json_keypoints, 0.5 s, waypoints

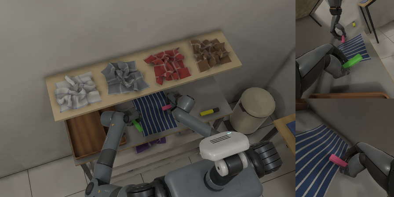R 580 -126 48, -1 1 -100, 100 1 -1, 19, tips 17 29 123, 25 64 124, 6 65 124, -14 66 121. L 548 101 56, 4 -12 -99, -30 94 -13, 19, tips 17 -30 123, 25 -65 124, 6 -65 124, -14 -65 121. Base. Camera -73 291 1501, 44 -19 -88, -34 -94 3
{"right": {"points": [581.0, -127.0, 168.3, 560.7, -126.4, 48.4, 599.6, -126.2, 48.2], "thumb": [17.2, 29.3, 122.9], "index": [25.1, 64.0, 124.4], "middle": [5.6, 65.3, 123.9], "ring": [-14.2, 65.7, 121.2]}, "left": {"points": [543.3, 115.9, 174.5, 542.6, 119.4, 53.0, 554.2, 82.7, 58.1], "thumb": [17.1, -29.6, 123.3], "index": [25.1, -64.6, 124.2], "middle": [5.6, -65.1, 124.4], "ring": [-14.1, -64.6, 121.3]}, "base": [0.0, 0.0, 0.000]}

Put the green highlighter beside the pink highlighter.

{"right": {"points": [581.1, -78.7, 165.1, 568.3, -78.0, 45.2, 592.4, -77.9, 45.0], "thumb": [18.2, 37.5, 120.9], "index": [25.1, 57.8, 122.6], "middle": [5.6, 63.6, 123.2], "ring": [-14.3, 64.7, 121.0]}, "left": {"points": [516.4, 133.3, 178.4, 523.0, 122.3, 58.5, 536.4, 103.4, 63.3], "thumb": [17.4, -38.6, 121.2], "index": [25.1, -59.0, 122.6], "middle": [5.6, -62.5, 123.1], "ring": [-14.1, -63.2, 120.9]}, "base": [0.0, 0.0, -0.001]}
